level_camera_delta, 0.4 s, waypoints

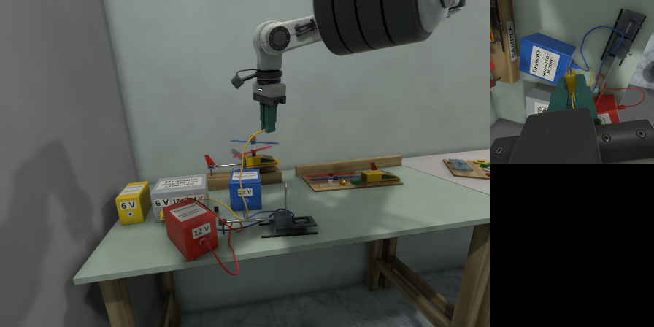R 61 87 672, -3 98 20, 45 19 -87, 12. Base. Camera 369, -2 28 96, 100 6 0

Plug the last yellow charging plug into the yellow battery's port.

R356516467493475499488 B500500500
